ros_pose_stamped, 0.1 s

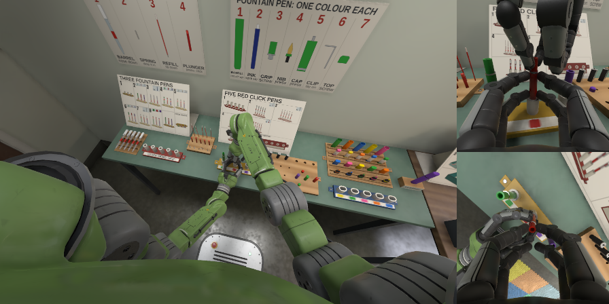R 513 56 101, 0 0 -100, 77 -63 0, 8, tips 19 -12 146, 18 11 146, -18 10 145, -18 -9 145. L 518 72 54, 99 -15 -2, -15 -99 0, 9, tips 19 13 146, 18 -12 146, -18 -12 146, -18 13 146. Base. Camera 99 16 838, 51 11 -86, 22 -98 0
right_pose: {position: {x: 0.5126, y: 0.0560, z: 0.1013}, orientation: {x: 0.904, y: 0.428, z: 0.001, w: 0.000}}
right_gripper: {position: 0.0078}
right_thumb: {thumb_x: 0.0186, thumb_y: -0.0124, thumb_z: 0.1462}
right_index: {index_x: 0.0184, index_y: 0.0114, index_z: 0.1463}
right_middle: {middle_x: -0.0184, middle_y: 0.0098, middle_z: 0.1452}
right_ring: {ring_x: -0.0184, ring_y: -0.0092, ring_z: 0.1454}
left_pose: {position: {x: 0.5183, y: 0.0719, z: 0.0544}, orientation: {x: 0.712, y: -0.052, z: 0.698, w: 0.052}}
left_gripper: {position: 0.0091}
left_thumb: {thumb_x: 0.0186, thumb_y: 0.0132, thumb_z: 0.1458}
left_index: {index_x: 0.0184, index_y: -0.0119, index_z: 0.1462}
left_middle: {middle_x: -0.0184, middle_y: -0.0117, middle_z: 0.1464}
left_ring: {ring_x: -0.0184, ring_y: 0.0130, ring_z: 0.1459}
base: {forward: 0.0000, left: 0.0000, turn_left: 0.000}

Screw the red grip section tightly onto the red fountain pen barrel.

right_pose: {position: {x: 0.5084, y: 0.0614, z: 0.1006}, orientation: {x: 0.970, y: 0.244, z: 0.000, w: 0.001}}
right_gripper: {position: 0.0000}
right_thumb: {thumb_x: 0.0187, thumb_y: -0.0034, thumb_z: 0.1422}
right_index: {index_x: 0.0184, index_y: -0.0026, index_z: 0.1403}
right_middle: {middle_x: -0.0184, middle_y: -0.0012, middle_z: 0.1402}
right_ring: {ring_x: -0.0184, ring_y: 0.0028, ring_z: 0.1404}
left_pose: {position: {x: 0.5182, y: 0.0718, z: 0.0540}, orientation: {x: 0.712, y: -0.052, z: 0.698, w: 0.052}}
left_gripper: {position: 0.0000}
left_thumb: {thumb_x: 0.0186, thumb_y: 0.0083, thumb_z: 0.1440}
left_index: {index_x: 0.0184, index_y: -0.0045, index_z: 0.1432}
left_middle: {middle_x: -0.0184, middle_y: -0.0020, middle_z: 0.1426}
left_ring: {ring_x: -0.0184, ring_y: 0.0034, ring_z: 0.1422}
base: {forward: 0.0000, left: 0.0001, turn_left: 0.000}
